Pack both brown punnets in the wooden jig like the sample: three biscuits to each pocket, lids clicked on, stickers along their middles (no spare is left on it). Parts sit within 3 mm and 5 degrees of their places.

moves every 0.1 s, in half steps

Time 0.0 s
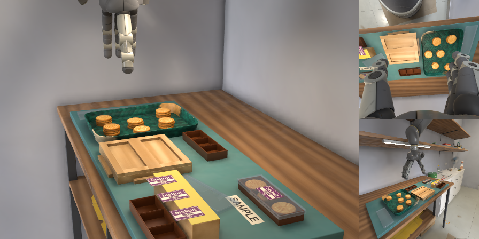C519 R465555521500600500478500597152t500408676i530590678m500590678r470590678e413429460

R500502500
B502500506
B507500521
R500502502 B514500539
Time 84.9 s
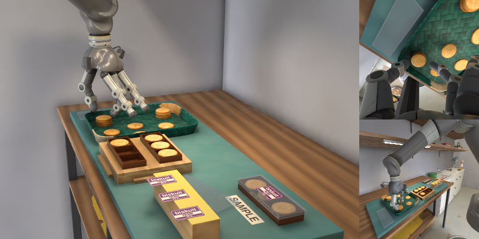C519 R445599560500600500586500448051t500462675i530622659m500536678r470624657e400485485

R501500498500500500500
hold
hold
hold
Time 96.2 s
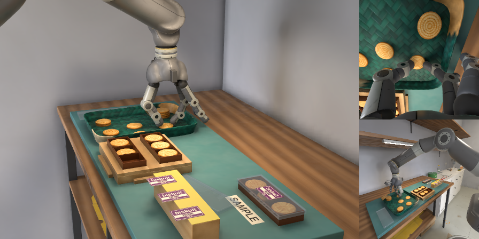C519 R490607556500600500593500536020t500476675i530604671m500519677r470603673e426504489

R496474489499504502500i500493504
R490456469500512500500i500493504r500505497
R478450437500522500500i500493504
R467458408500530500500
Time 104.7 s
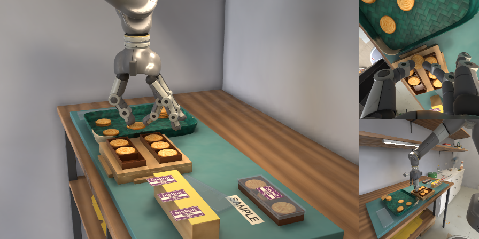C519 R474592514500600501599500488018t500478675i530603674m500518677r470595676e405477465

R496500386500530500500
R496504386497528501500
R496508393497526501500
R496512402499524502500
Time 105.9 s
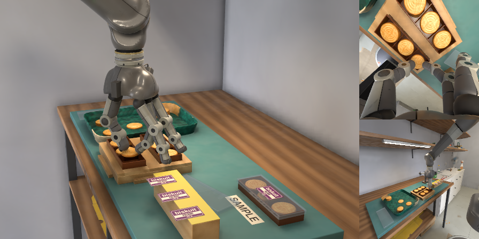C519 R474596481500600500592500460017t500478675i530603674m500518677r470595676e398471451

R498522499
R500518500
hold
hold
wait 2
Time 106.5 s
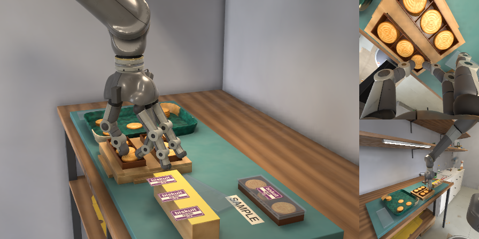C519 R473598481500600500592500460017t500478675i530603674m500518677r470595676e399472452

Rt500502499i500504498m500497499r500503499
Rt500497500i500513491m500503500r500514493
Rt500491500i500519486m500510501r500517491
Rt500489501i500513490m500512502r500520487
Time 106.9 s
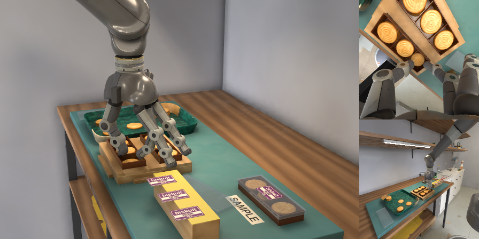C519 R473598481500600500592500460027t500474675i530617664m500523677r470609669e399472452

Ri500508493r500516489
Ri500506495m500505501r500513490
R498504499t500495501m500506501
hold
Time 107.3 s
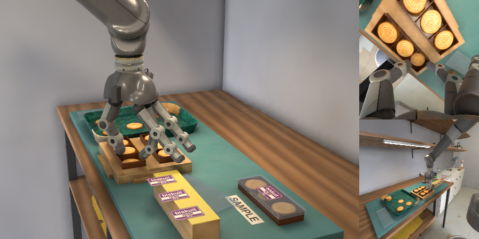C519 R473598481500600500592500460038t500468676i530624657m500529678r470624658e399472452

R499496502t500497500m500504500
R500484509
R499478530500496500500t500499500m500501500
R497482560500492500500t500501500m500499500
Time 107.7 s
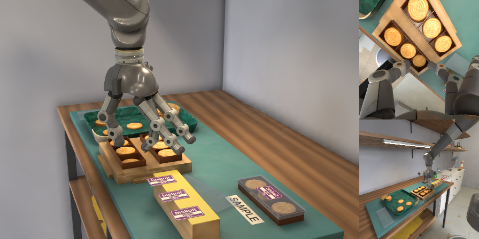C519 R473594486500600500593500462043t500466676i530625657m500532678r470624658e398472452

R495490585500490500500
R495498603500490500500
R495502609500488500500m500499500
R494504611500488500500
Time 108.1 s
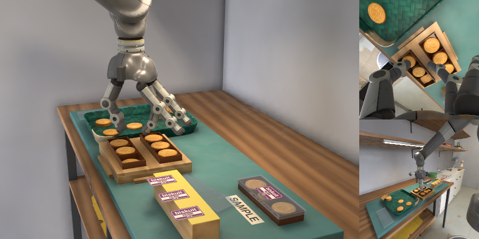C519 R472593509500600500595500470041t500467676i530625657m500531678r470624658e401474460

R495506609500488500500
R495508609502488501500
R495510609502488501500
R495512609503486499500
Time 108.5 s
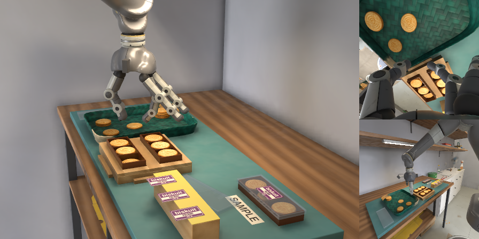C519 R470595533499600499598501479041t500467676i530625657m500531678r470624658e406480471

R494516607501488498500
R495520599501490498500
R495522579503490499500
R497522551
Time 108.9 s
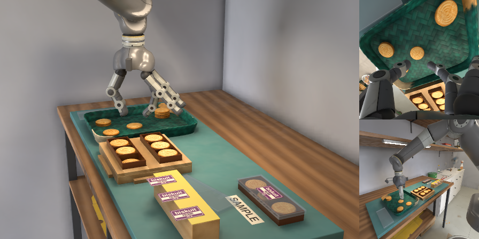C519 R468599553500600499599500487041t500467676i530625657m500531678r470624658e411488483

R499516526503498499500
R500508509
hold
R501502498
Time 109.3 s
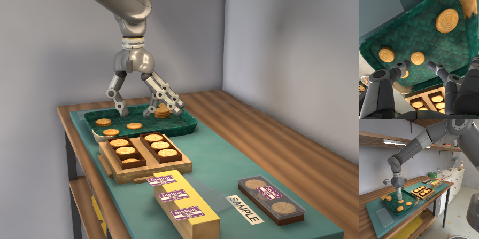C519 R468600555500600500599500488041t500467676i530625657m500531678r470624658e411490486

hold
hold
hold
R500516500
R500532500
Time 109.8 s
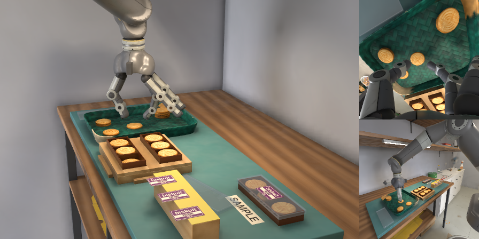C519 R468602555500600500599500488041t500467676i530625657m500531678r470624658e412491486

R500536500
R500528500
R498518499
hold
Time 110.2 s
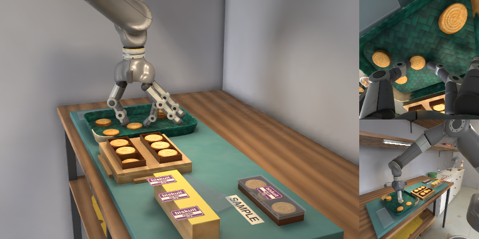C519 R468607555500600500599500487040t500467676i530625657m500531678r470624658e413492487

hold
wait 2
Rt500508500m500492500
Rt500512500m500488500
R501506498t500509500m500492500
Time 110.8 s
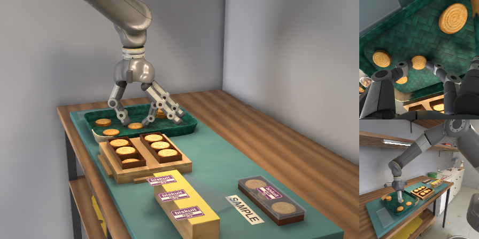C519 R468607555500600500599500487029t500473676i530625657m500525679r470624658e413492487

Rt500500499i500499501m500498498r500500499
Rt500506498i500495504m500490497r500496503
Rt500506498i500492507m500490497r500493506
Rt500506499i500493506r500493506
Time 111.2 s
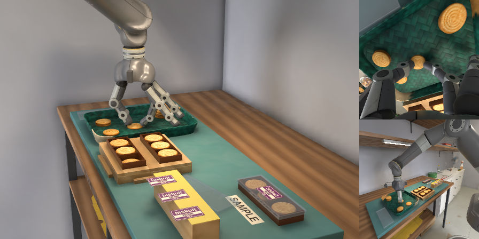C519 R468607555500600500599500487021t500476675i530619662m500521677r470616665e413492487

Ri500492506r500494504
Ri500491506r500495504
Ri500493505r500495503
Ri500492505r500494504
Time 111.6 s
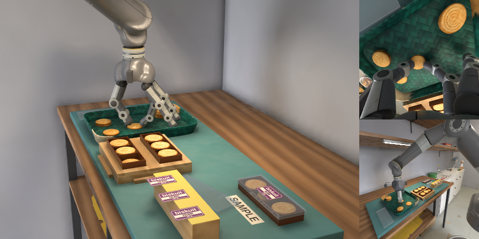C519 R468607555500600500599500487021t500477675i530610669m500521677r470609670e413492487

Ri500492505
Rr500495503
Ri500495503r500498501
hold
Rr500498501
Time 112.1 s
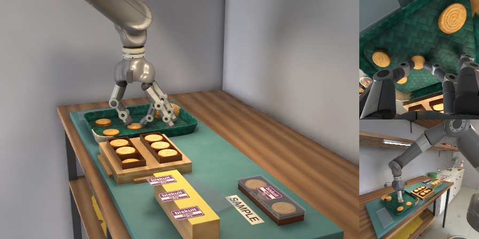C519 R468607555500600500599500487021t500477675i530601674m500521677r470604673e413492487

R499498497
R499478493
R502460470500502500500r500498501
R505452436500506500500
